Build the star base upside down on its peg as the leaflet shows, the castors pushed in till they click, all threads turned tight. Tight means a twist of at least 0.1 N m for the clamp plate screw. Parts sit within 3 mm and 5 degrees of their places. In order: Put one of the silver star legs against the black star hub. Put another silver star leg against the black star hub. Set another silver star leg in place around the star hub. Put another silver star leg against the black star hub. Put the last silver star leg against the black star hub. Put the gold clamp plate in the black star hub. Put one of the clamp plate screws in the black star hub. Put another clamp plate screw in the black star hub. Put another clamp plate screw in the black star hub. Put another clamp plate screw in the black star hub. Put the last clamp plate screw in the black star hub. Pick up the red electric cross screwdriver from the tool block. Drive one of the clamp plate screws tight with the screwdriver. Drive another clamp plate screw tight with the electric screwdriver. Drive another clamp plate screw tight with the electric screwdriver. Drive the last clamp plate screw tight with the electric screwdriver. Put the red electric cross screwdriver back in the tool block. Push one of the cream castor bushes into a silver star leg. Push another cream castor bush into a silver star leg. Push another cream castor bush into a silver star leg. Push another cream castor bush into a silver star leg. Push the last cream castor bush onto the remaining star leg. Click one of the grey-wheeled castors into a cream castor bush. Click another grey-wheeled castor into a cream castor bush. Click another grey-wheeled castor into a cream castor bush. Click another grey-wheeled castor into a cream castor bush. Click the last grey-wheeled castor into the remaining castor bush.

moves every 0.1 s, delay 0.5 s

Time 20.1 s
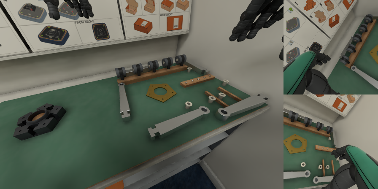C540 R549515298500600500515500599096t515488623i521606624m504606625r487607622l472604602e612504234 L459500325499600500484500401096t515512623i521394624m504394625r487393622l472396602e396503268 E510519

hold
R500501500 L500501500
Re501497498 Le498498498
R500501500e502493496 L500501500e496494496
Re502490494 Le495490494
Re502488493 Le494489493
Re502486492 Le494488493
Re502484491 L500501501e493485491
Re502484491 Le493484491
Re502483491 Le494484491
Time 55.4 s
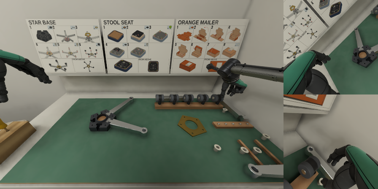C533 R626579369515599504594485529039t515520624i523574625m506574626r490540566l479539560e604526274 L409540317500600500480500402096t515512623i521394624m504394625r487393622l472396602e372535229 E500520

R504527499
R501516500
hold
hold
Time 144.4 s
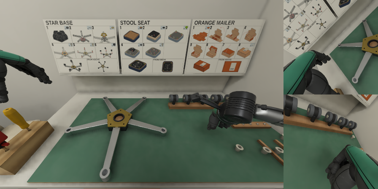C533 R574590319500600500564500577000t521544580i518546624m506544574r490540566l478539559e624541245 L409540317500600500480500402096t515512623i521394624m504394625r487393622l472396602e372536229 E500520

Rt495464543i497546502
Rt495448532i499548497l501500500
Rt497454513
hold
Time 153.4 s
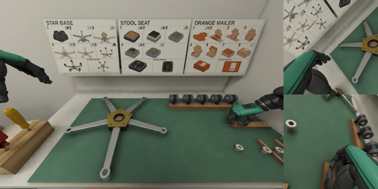C533 R623605337505600499406505534001t518534606i519555606m506544568r490540561l479540555e620545255 L409540317500600500480500402096t515512623i521394624m504394625r487393622l472396602e372536229 E500520

R500484500i501493496m500501498r500501499l500501499
R500489500
hold
Rr499502499
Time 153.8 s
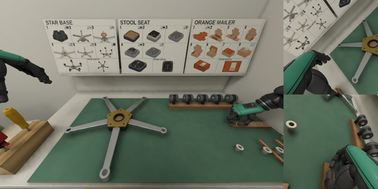C533 R623604337505600498406505534000t518534606i519555607m506544565r490541558l479541552e620545255 L409540317500600500480500402096t515512623i521394624m504394625r487393622l472396602e372536229 E500520

hold
R498499500
R489492501
R477486503500499500500
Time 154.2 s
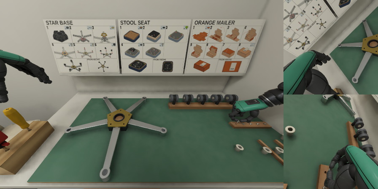C533 R623599337505600498406505534001t518534607i519555608m507544563r490541557l478542551e620543254 L409540317500600500480500402096t515512623i521394624m504394625r487393622l472396602e372536229 E500520

R463488504e502494497
R452494506e501495498
R448498507500499500500e499497502
R448500506
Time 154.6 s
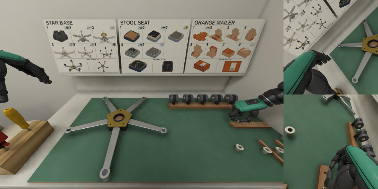C533 R622598337505600498406505534001t518534607i519555608m506545563r490543556l478542551e620543254 L409540317500600500480500402096t515512623i521394624m504394625r487393622l472396602e372536229 E500520

R448500507
R448500507500499501500
R448499506
R448499506500499500500e492497515
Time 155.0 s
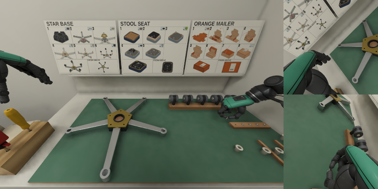C533 R605595340505600498406506533001t518534607i519555608m506545563r490543556l478542551e621542253 L409540317500600500480500402096t515512623i521394624m504394625r487393622l472396602e372536229 E500520

R448500506e490496517
R448500507e488497518
R448499507500499500500
R449500506
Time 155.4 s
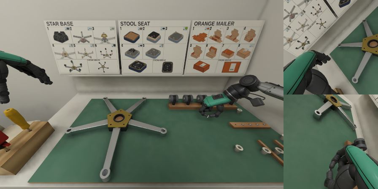C533 R583595342505600498405506531001t518534607i519555608m506545563r490543556l478542551e619542256 L409540317500600500480500402096t515512623i521394624m504394625r487393622l472396602e372536229 E500520

R448500506
R448500507501499501500e479497523
R448499507e476495524
R448499507500499500500
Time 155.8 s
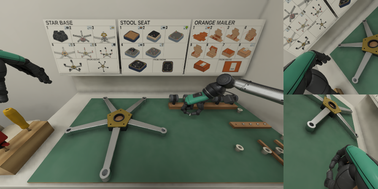C533 R560595345506600497405506531001t518534607i519555608m506545563r490543556l478542551e615540264 L409540317500600500480500402096t515512623i521394624m504394625r487393622l472396602e372536229 E500520

R448499506
R448499506501499500500
R449500506e467497520
R449500506t499502498i502493495e464496519
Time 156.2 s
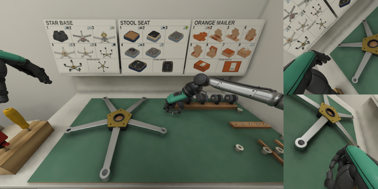C533 R537594347506600497404506529001t518534607i519555608m506545563r490543556l478542551e606540274 L409540317500600500480500402096t515512623i521394624m504394625r487393622l472396602e372535229 E500520

R449499507500499500500e460498518
R448499507e457500516
R448500506e455501513
R449500506501499500500e454502509
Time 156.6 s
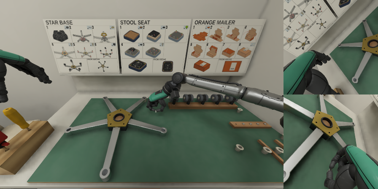C533 R515594350506600497404507528001t518534607i519555608m506545563r490543556l478542551e593539284 L409540317500600500480500402096t515512623i521394624m504394625r487393622l472396602e372535229 E500520

R452499506t499504496i499497499e454503506
R456501505e456504503
R465503505i499499502e463504500
R475505503t500503497i500501503
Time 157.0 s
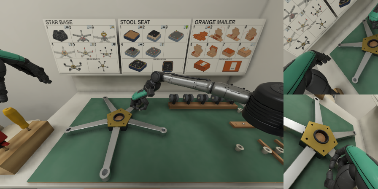C533 R492594353507600497404507527000t518533608i521552605m506545563r490543556l478542551e576538292 L409540317500600500480500402096t515512623i521394624m504394625r487393622l472396602e372535229 E500520

R488504502t499502497i499502503m500500502r500499501l501499501
R497501501
Rt500504496i500499501r500499502
Rt500506496i501494498r500500501
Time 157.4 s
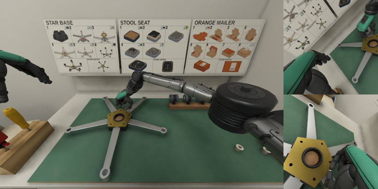C533 R472595355507600497404507526000t517533608i520550603m507545563r490543556l478542551e555540295 L409540317500600500480500402096t515512623i521394624m504394625r487393622l472396602e372536229 E500520

Ri501492497m500500499r500501500
Rt500505497r500501499l500501499
R501500499500499500500
R503499497 B502502500
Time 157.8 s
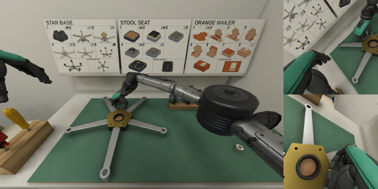C533 R467596356507600497404507526001t517533607i519554607m507545564r490542557l479541552e547541294 L409540317500600500480500402096t515512623i521394624m504394625r487393622l472396602e372536229 E500520

R504499495 B504504500
R505500496 B506506500
R504501496 B506506500
R504500497 B504504500
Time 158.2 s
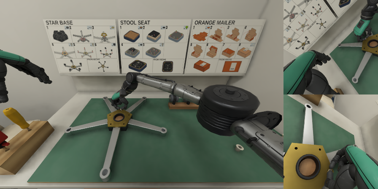C533 R467596356507600498404507526001t517534607i519554608m507545564r490543557l478542552e547541294 L409540317500600500480500402096t515512623i521394624m504394625r487393622l472396602e372536229 E500520

hold
R502498498
hold
Ri502492494m500501499r500501499
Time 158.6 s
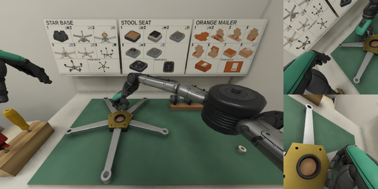C533 R469596354507600498403507525001t517534607i519554609m507545563r490543557l478542551e551541294 L409540317500600500480500402096t515512623i521394624m504394625r487393622l472396602e372536228 E500520

hold
hold
hold
hold
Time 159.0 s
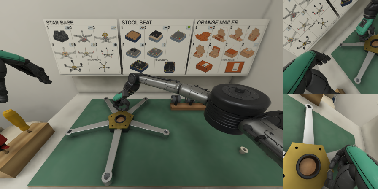C533 R470596353507600498403507525001t517534607i519554609m507545563r490543557l478542551e552541295 L409540317500600500480500402096t515512623i521394624m504394625r487393622l472396602e371536229 E500520

hold
Rt500507495i500497500
Ri499500503
Rt501506496i499501504m500499502r500499501l500499501
